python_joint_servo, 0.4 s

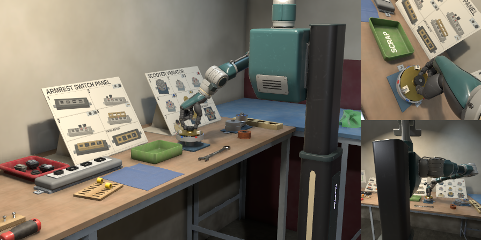R joints 88 56 -112 122 47 -43 51, 471 -95 84, -2 0 -100, 83 56 -1, 14, tips 9 27 123, 16 67 125, 7 45 62, -10 43 56, -22 42 51. Torso joints 727. Base. Camera -604 1492 515, 57 -80 -21, -82 -58 0
arm.servo_j([1.536, 0.975, -1.959, 2.127, 0.817, -0.751, 0.895])
arm.gripper.move(0.014)
arm.move_thumb(0.009, 0.027, 0.123)
arm.move_index(0.016, 0.067, 0.125)
arm.move_middle(0.007, 0.045, 0.062)
arm.move_ring(-0.010, 0.043, 0.056)
arm.move_little(-0.022, 0.042, 0.051)
torso.move(0.727)
base.move(0.000, 0.000, 0.000)

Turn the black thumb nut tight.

arm.servo_j([1.557, 0.977, -1.979, 2.103, 0.898, -0.688, 0.760])
arm.gripper.move(0.000)
arm.move_thumb(0.021, 0.039, 0.121)
arm.move_index(0.017, 0.055, 0.122)
arm.move_middle(0.007, 0.045, 0.063)
arm.move_little(-0.021, 0.042, 0.051)
